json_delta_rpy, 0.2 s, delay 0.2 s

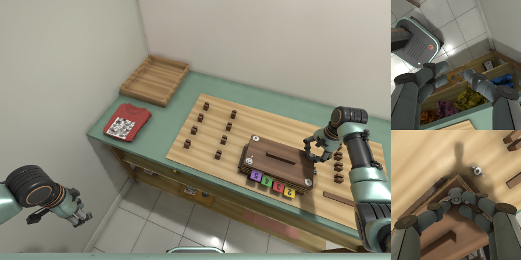R 502 -475 942, 0 0 -100, -87 -50 0, 15, tips 0 -17 145, 12 18 147, -12 12 145. L 273 362 989, 0 0 -100, 79 61 0, 23, tips 0 21 146, 12 -19 147, -12 -20 147. Base. Head 0 54. Camera 126 0 1641, 58 0 -81, 0 -100 0

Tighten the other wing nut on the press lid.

{"right": {"rotation": {"roll": 0.0, "pitch": 0.0, "yaw": -0.7}, "grip": 0.00}}
